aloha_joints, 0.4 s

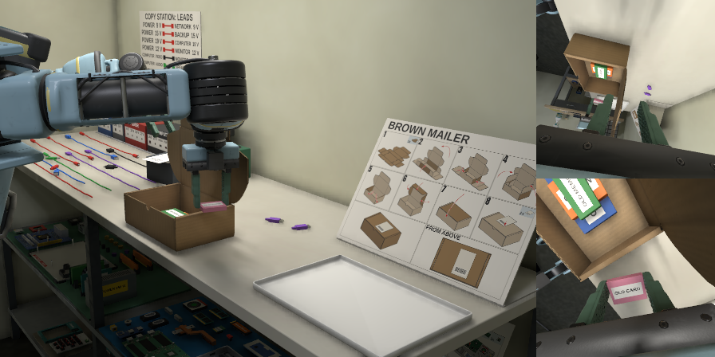R joints 114 37 -104 103 -88 79 -8, 477 -173 110, -1 -1 -100, 95 -31 -1, 51. L joints 92 45 -66 83 114 -74 -57, 558 178 197, 2 -71 -71, 100 1 1, 37. Torso joints 467. Base. Camera -192 -1213 495, 60 76 -26, 79 -62 1
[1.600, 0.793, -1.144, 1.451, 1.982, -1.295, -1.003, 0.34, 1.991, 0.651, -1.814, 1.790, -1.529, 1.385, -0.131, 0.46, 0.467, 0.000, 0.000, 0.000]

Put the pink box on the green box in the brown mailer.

[1.602, 0.795, -1.142, 1.454, 1.983, -1.295, -1.002, 0.34, 1.967, 0.348, -1.779, 1.641, -1.510, 1.382, -0.212, 0.41, 0.467, 0.000, 0.000, 0.000]
